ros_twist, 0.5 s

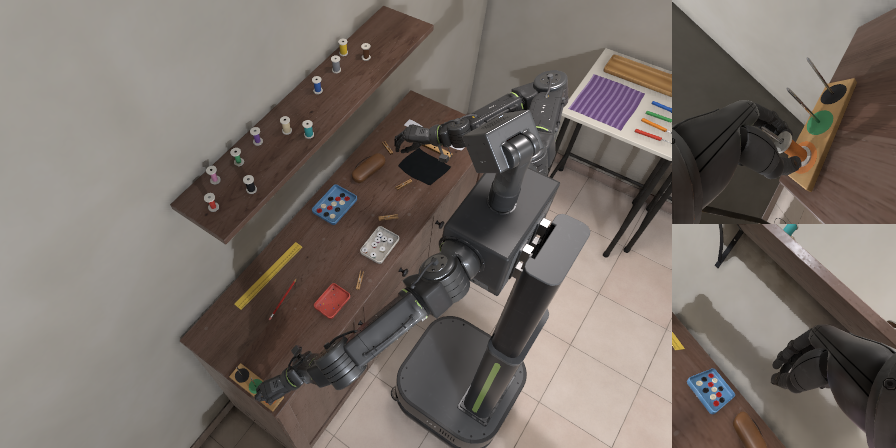R 453 -195 580, 47 17 -87, 82 30 50, 4, tips 12 31 105, 20 47 105, 5 48 105, -9 34 56, -18 33 50. L 389 595 269, 14 19 -97, -55 -80 -23, 25, tips 14 -20 104, 20 -59 105, 5 -58 105, -9 -36 47, -18 -35 43. Base. Camera -154 796 1903, 38 -41 -83, -80 -60 -7

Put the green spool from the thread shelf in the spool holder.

right_twist: {linear: {x: 0.000, y: 0.001, z: 0.000}, angular: {x: 0.00, y: 0.00, z: 0.00}}
right_gripper: {position: 0.004}
right_thumb: {thumb_x: 0.000, thumb_y: 0.000, thumb_z: 0.000}
right_index: {index_x: 0.000, index_y: 0.000, index_z: 0.000}
right_middle: {middle_x: 0.000, middle_y: 0.000, middle_z: 0.000}
right_ring: {ring_x: 0.000, ring_y: 0.000, ring_z: 0.000}
right_little: {little_x: 0.000, little_y: 0.000, little_z: 0.000}
left_twist: {linear: {x: 0.000, y: 0.001, z: -0.001}, angular: {x: 0.00, y: 0.00, z: 0.00}}
left_gripper: {position: 0.038}
left_thumb: {thumb_x: -0.002, thumb_y: 0.015, thumb_z: 0.000}
left_index: {index_x: 0.000, index_y: -0.009, index_z: 0.000}
left_middle: {middle_x: 0.000, middle_y: -0.011, middle_z: 0.000}
left_ring: {ring_x: 0.001, ring_y: 0.002, ring_z: 0.012}
left_little: {little_x: 0.000, little_y: 0.003, little_z: 0.011}
cmd_vel: {linear: {x: 0.000, y: 0.000}, angular: {z: 0.000}}
